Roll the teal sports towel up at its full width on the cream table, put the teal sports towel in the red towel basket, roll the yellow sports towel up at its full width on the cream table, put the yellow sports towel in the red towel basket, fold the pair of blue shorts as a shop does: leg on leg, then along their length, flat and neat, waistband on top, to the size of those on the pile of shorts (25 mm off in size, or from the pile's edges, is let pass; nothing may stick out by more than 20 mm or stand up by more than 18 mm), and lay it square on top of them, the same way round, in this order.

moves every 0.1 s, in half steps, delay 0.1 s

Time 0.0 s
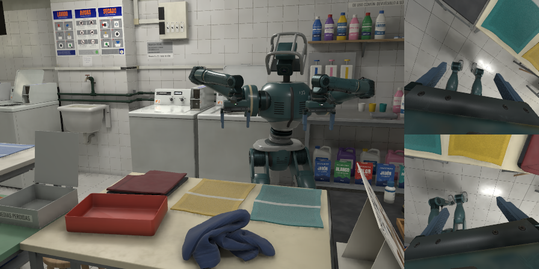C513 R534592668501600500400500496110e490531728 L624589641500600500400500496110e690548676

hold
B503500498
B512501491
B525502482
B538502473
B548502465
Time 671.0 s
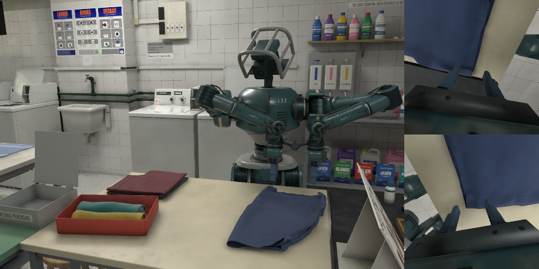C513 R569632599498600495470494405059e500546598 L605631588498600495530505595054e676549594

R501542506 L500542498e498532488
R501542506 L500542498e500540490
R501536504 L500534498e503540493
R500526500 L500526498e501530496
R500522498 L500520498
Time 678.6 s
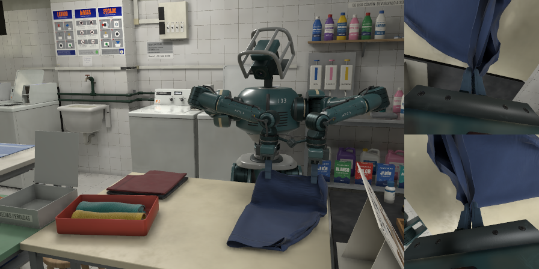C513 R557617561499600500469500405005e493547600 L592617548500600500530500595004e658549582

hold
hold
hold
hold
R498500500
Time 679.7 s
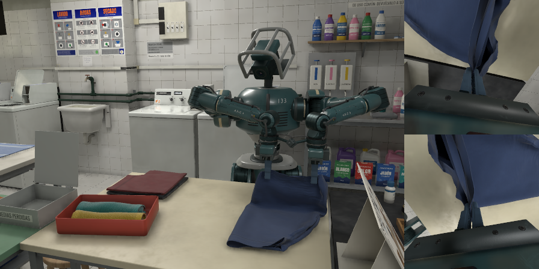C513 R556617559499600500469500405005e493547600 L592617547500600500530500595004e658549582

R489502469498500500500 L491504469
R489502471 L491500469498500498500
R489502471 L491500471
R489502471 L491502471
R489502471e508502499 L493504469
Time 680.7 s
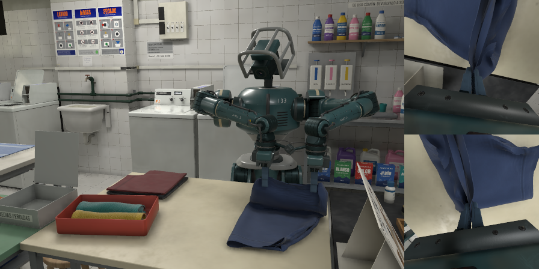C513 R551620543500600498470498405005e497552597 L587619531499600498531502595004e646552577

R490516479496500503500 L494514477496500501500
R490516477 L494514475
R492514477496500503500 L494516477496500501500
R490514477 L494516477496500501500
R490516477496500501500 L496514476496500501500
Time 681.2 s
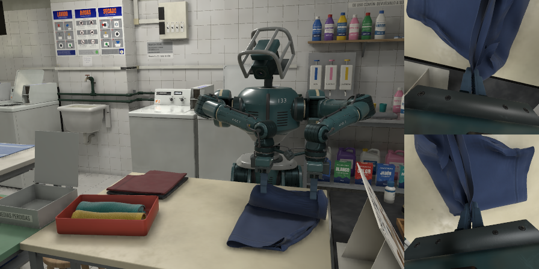C513 R549623538498600496470495405005e499554596 L585623525499600495531505595004e643555576

R490516477496500501500 L496514474496500499500
R490514477496500503500 L496514474496500499500
R490514477496500503500 L494514475496500501500
R490516477496502503500 L494516477496500501500
R490518477494500503500 L496518476494500501500
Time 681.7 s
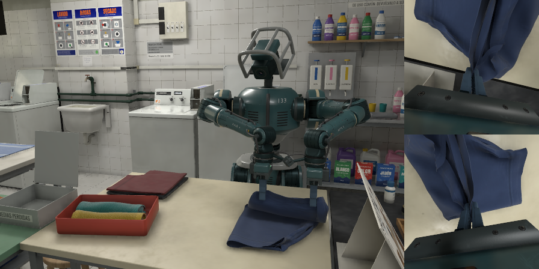C513 R548627532498600493470493405005e502558595 L583627519498600493531507595004e638559575

R490522479494500503500 L496522478494500501500
R490524479494500503500 L496524478494500501500
R490524479 L496522478
R490522479494500503500 L496522478494498501500
R490522479 L496522478
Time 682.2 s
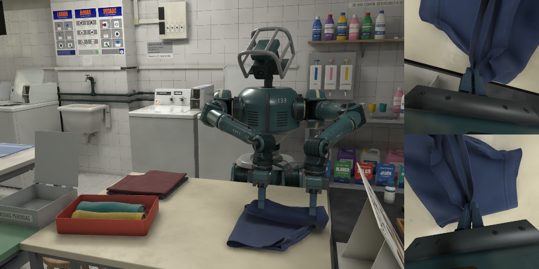C513 R546633527497599489470489405005e505563594 L581632514497599489531511595004e634563574

R490522479494500503500 L498524478494500501500
R491524481494500503500e514512498 L498524478494500501500
R491524483494500503500e512508500 L497524480494500501500e485510496
R491522485494500501500 L499524484494500499500
R492524487494502503500 L500522486494500499500
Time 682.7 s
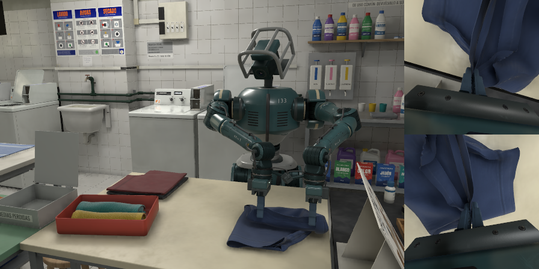C513 R545638522495599485470484406005e508566594 L579638509495599485530516594004e630567574

R492526491494502503500 L500524488494500501500
R495514493496500503500
L503506495
R496500499
hold
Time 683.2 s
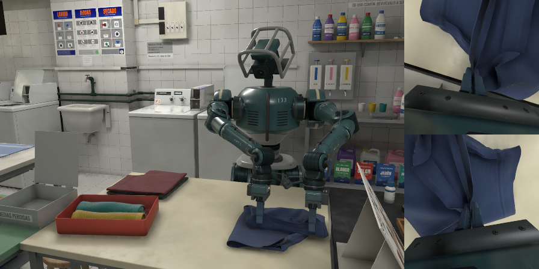C513 R544642520495598482471481406005e510569594 L579642507494598482530519593004e628570574

hold
R496506499 L504502497
R495510497498502502500 L504506497498498500500
R495512497496502503500 L501508496496498501500
R493510497496502503510 L501508496496498501510
R493506495496500503505 L501504494496498501506
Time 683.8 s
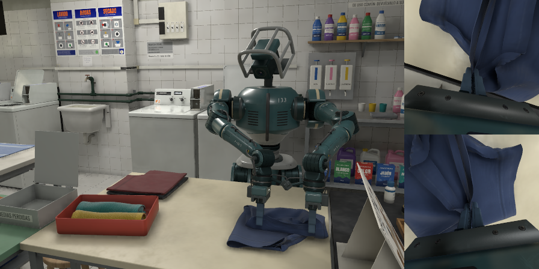C513 R544644520494598481470480407005e510570594 L579643507494598481530520593004e628570574

R494502491496500501510 L500502490498500500512
R498500490 L498500490498500500500
R498500488498500500519 L496500490498500500516
R498500488496500503500 L494500489496500501500
R496500487496500503512 L493500485496500501512
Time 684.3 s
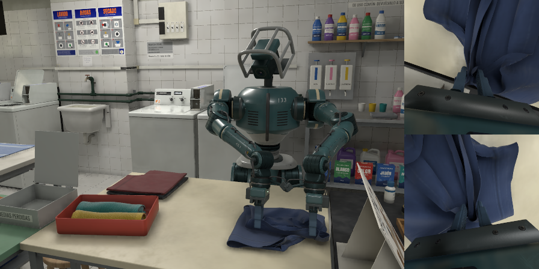C513 R543644518493597479470478407028e511571594 L579644504494598479529522593028e627571574

R493500485496500501500 L493498483494500501500
R495498483494500501500 L495498483494500501500
R495498483492500503500 L495498485494500503500
R495498483492500503500 L495498485492500503500
R493498483492500503500 L495498483492500503500
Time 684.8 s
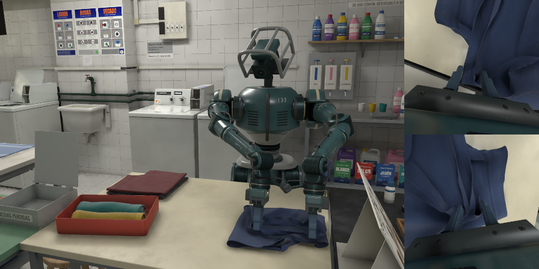C513 R541644514491596474470473408040e513572594 L577643500492596475529527592040e624573574

R495498483492500501500 L495500483492500501500
R495498483492500501500 L493500483492500501500
R495498483492500503500 L495498485492500501500
R493498485492500503500 L495498483490500504500
R494496487492500503500 L495494485490500504500
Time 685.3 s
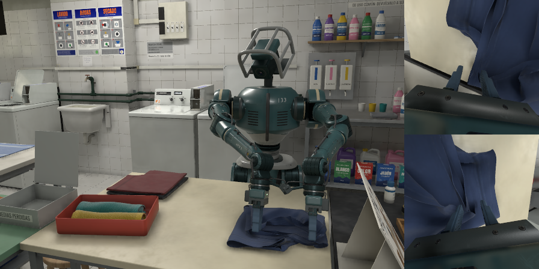C513 R540644509489594468471466410040e515574594 L576643496491594468528533590040e622574574

R497480492494500501500 L497478492
R500460500 L498460500
R501448504 L503450506
R504450510 L503450508
R504454524506500499500e476452504 L511452520506500499500e526460500
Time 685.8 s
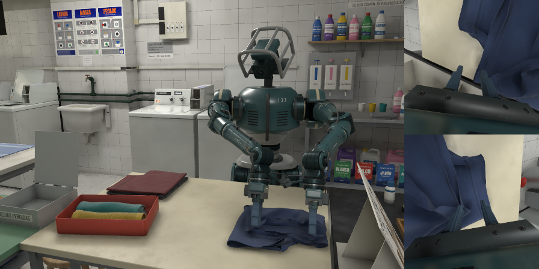C513 R540635508488593464471462412040e511567593 L575635495489593464527538588040e626568574

R505456540512500496500 L520456533512500496500e531458501
R504456548515500495500 L525456540515500495500e533458505
R504456548515500493500 L525458540515500495500
R504458548513500494500 L525458542513500496500
R504458548513500496500 L525458542513500496500
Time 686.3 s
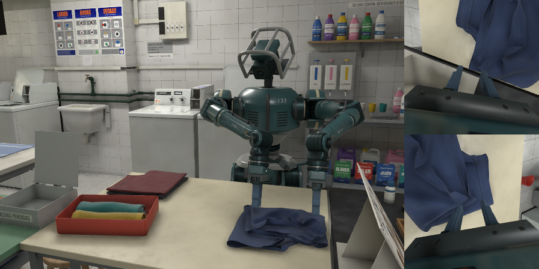C513 R540625517491596472471471409040e504557595 L580624502492596472528529591040e633560574

R506458550515500495500 L525458542515500495500
R506462546515500495500 L525462538514500498500
R503476528 L514476524510500498500
L506490509
R500500500
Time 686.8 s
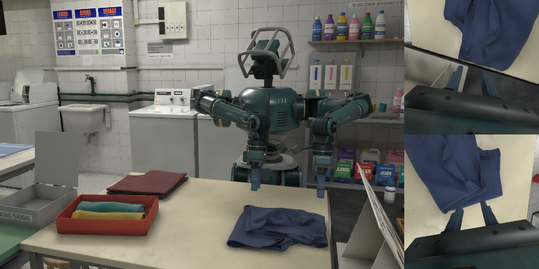C513 R541615529494598483470482406040e498550597 L586615512495598483529517594040e640553576

hold
R500500502500500500503 L500502500500502500503
R498500511502500500500 L495504505500514498500
R495502519504500497504 L489506510501528496500
R494502525504500497500 L488508512501536496500e496500499
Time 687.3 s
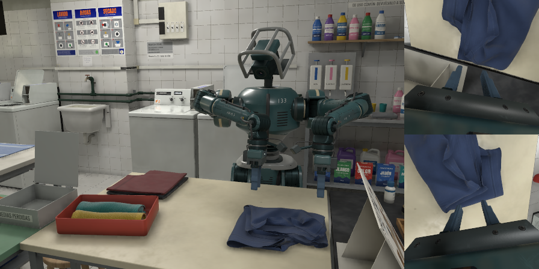C513 R541615529494598484470483406043e497550597 L586615512495599484533517593043e640554576

R494502525504500497500 L488508512501538496500
R494502525504500499500 L488508514502536498500
R494502525504500499503 L488508514504536497500
R492502526504500499500 L488508512503536495500
R492500526506500497500 L488508512503536495503
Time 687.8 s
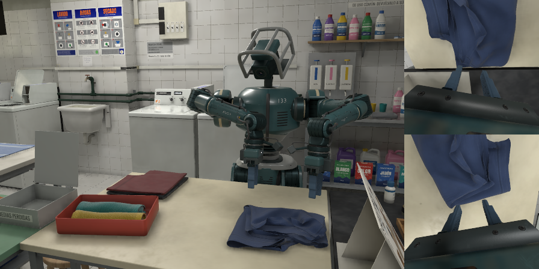C513 R539616537496599487469487406048e490549600 L582617516493599488564514575043e639555575

R494502525e483490509 L488508514501536496500
R496502527504498499503 L490508514502536498500
R494502527504498499500 L488508514502536498500
R492502526506500499500 L488508512501536496500e489502498
R492502526 L488508512503536495500e486498498
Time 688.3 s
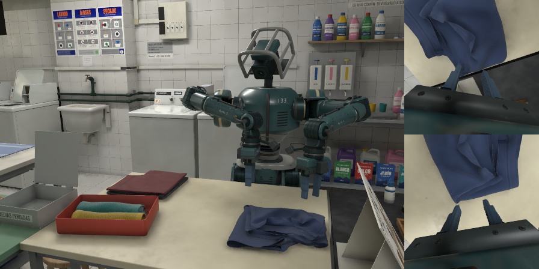C513 R537616544497600491470490405051e486547602 L579619520493599492585510551046e638557575

R494502525504500497503 L490508512503536495500
R494500525504500497500 L490508512501536496500
R494502525506500499500 L488508512501536496500
R496502525 L488508514502536498500
R494502525504500497503 L490508514502534498503
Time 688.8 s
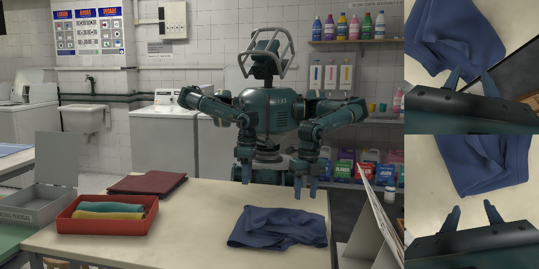C513 R535617549498600494470494405054e482547604 L577621523495600495597506524046e636557575

R494500525504500497500 L492508513503534495500
R494502525506500497500 L488508512503536495500
R494502525 L488508512501536496500
R494502525504500499503e487492510 L490508512501536496500e490498500
R494502525504500499500 L490508512501536496500
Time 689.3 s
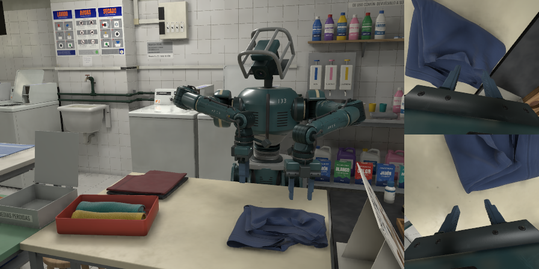C513 R534617557500600498469498405060e477546607 L574623526498600498599502488049e633559574

R494502523504500499500 L490506512502534498500
R494502515 L493506507502522498500
R499500506502500500500
L500500500
hold
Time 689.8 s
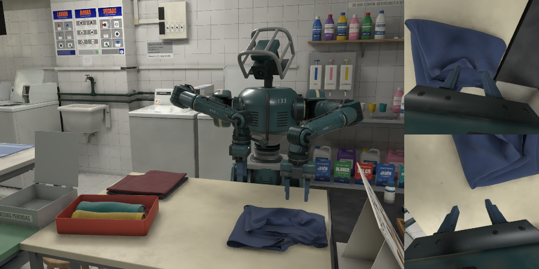C513 R532617561500600500469500405060e475546608 L572625528500600499595500469049e631560574

hold
hold
L499514506498500502494
L498528514494500503487
L499536520494500501500
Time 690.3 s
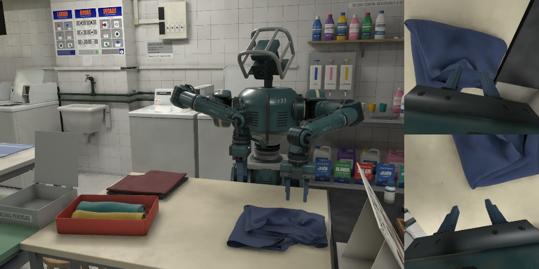C513 R533617561500600500469501405060e475546608 L572626529499600499595501469040e632560574

L499534518492498501493
L497536519492498503500
L499536518492500503494e516506501
L499536518494500501500e508504501
L499534518494500501493
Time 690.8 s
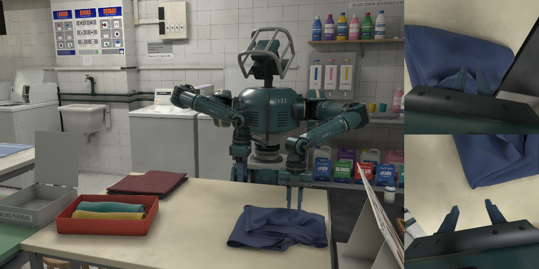C513 R533617561500600500469501405060e475546608 L572636534497600492595500470023e637563574

L497536519494500503500
L499532516492500503500
L500520510
hold
hold
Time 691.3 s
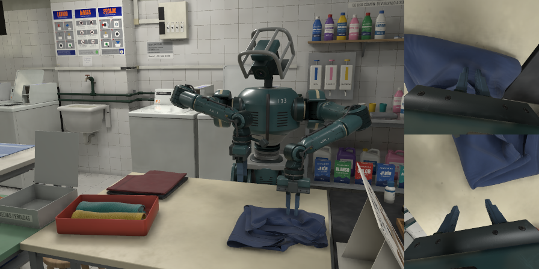C513 R533617561500600500469501405060e475546608 L571643538495599487595500470016e639565574

hold
L500502500
L500506500
L500508500
L500508500
L500508500
L500510500
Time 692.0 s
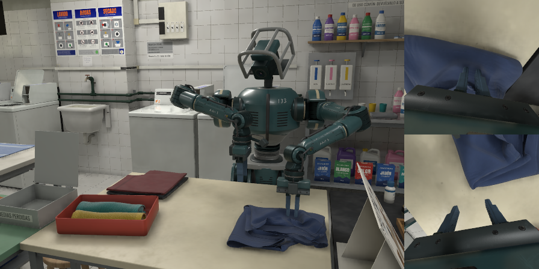C513 R533617561500600500469501405060e475546608 L571644538495599487595500470016e639566574

L500510500
L500508500
L500498500
hold
hold
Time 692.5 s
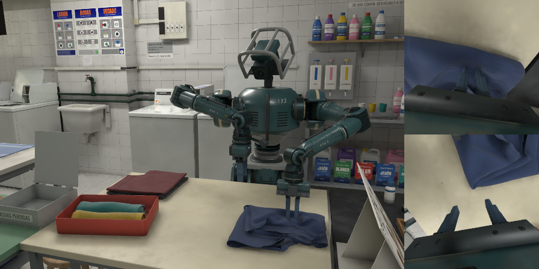C513 R533617561500600500469501405060e475546608 L571646538496599487595500470016e639567574

hold
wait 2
L496500488498500500500
L492500479
L489500473496500501500
L489500473496500501500
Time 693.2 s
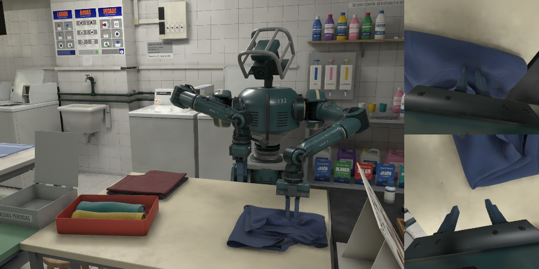C513 R533617561500600500469501405060e475546608 L570645534495599486595500470016e637567574

L489500473496500501500
L489500473496500501500
L489498473496500501500
L489498473496500501500
L489500473496500501500
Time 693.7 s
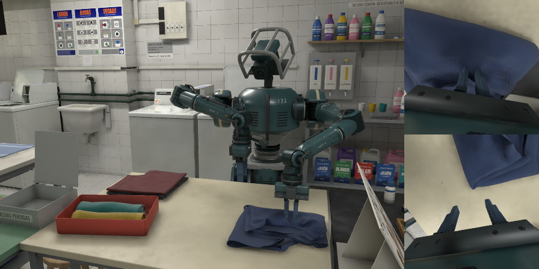C513 R533617561500600500469501405060e475546608 L567645528495598483595500470016e633569574

L489502473496500501500
L489500473496500501500
L491500473496500503500
L491498473496500503500
L491500473496500501500
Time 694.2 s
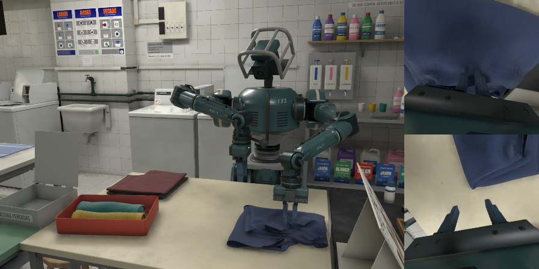C513 R533617561500600500469501405060e475546608 L565645520493598479595500470016e628571574

L489500473496500501500
L490500475496500501500
L495500485
L497500494498500500500
hold
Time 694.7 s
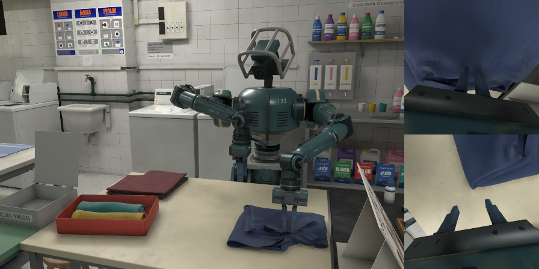C513 R533617561500600500469501405060e475546608 L563645516493597477595500470016e623573574

hold
R506510497 L499486492500500500503
R512522496 L498472486500500500504e490482500
R515528495 L495466483
R513526496 L498470486500498500503
R512520496 L506480501500486502500
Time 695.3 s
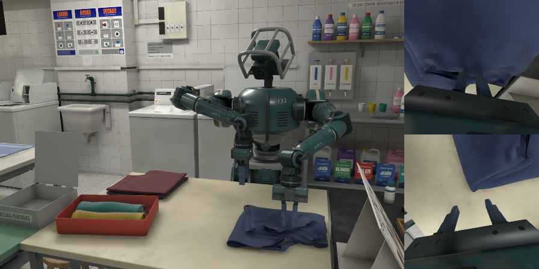C513 R535621560501600501469501405060e477548607 L562641513493597477595500470020e622570574

R507512495498500500500 L517490515503472506503
R506510497 L524496522505466505500
R506510497498500500500 L524498522505464505504
R506510497498500500500 L522498523505464503500
R506510497496500503500 L522498523505464505503
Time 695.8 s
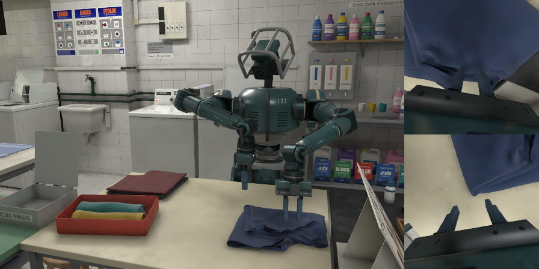C513 R537625559500600499469499405060e479550605 L567638517495597478600504495030e629567574

R506510497 L522498523505464505500e529484503
R508510499498500500500 L522498525505464505503
R506510497498500500500 L522498525505464503500
R506510497498500500500 L522498523505466503503
R506510497498500500500 L524498522505466505500
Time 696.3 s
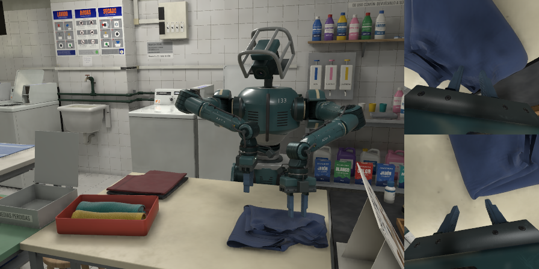C513 R538627559499600497470497405060e480550604 L572637523497598481597508524036e634564574

R506510497498500500500 L524498524505464505503
R506510499 L522496525505464505500
R506510497498500500500 L520496523505464505504e523490504
R504510497496500503500 L522498523505464505500e519488503
R504510497 L522498523505464505503
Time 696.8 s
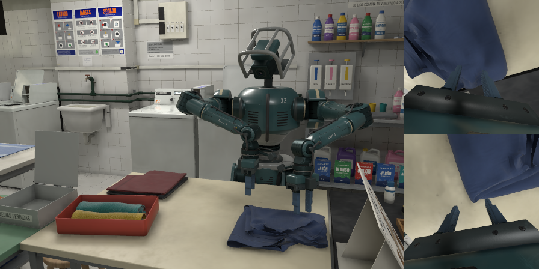C513 R540630558499600496470496405060e482552603 L578636529498599484583510554046e641563575

R506510497498500500500 L522498523505466505500
R506510497498500500500 L522496523505466503503
R506510497 L522498525505464503500
R506510497498500500500 L522498525505464505503
R506510497498500500500 L522498523505464505500
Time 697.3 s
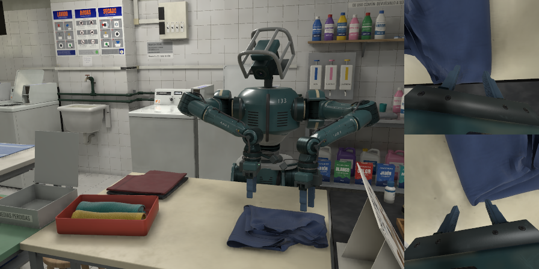C513 R541633557498600494470493405060e483553602 L584636535499599487562510578052e648561577

R506510499498500500497 L520496523505466505503
R506510499498500500500 L520496523505466505500e522488509
R506510497498500500500e510498496 L520498521505466503500e522490509
R504506497 L512500514504478501500
hold
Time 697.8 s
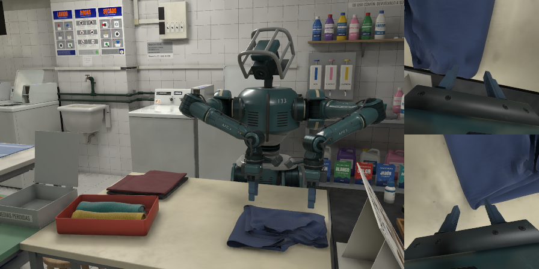C513 R543635557498600492470492405057e485554601 L589635541498600491533509594058e655559579

hold
hold
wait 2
R504512497 L500512500
R507524493 L502522498
R509530490 L502530498498500502500
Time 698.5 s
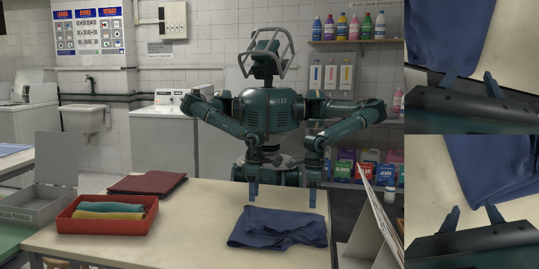C513 R543636556498600492470491405057e485554601 L590636541498600492530508595058e655560579

R509528490 L502528498
R509528492 L502528498
R509528492498500502500 L499526496500502500500
R505522495 L500522498
R502514498 L500516500
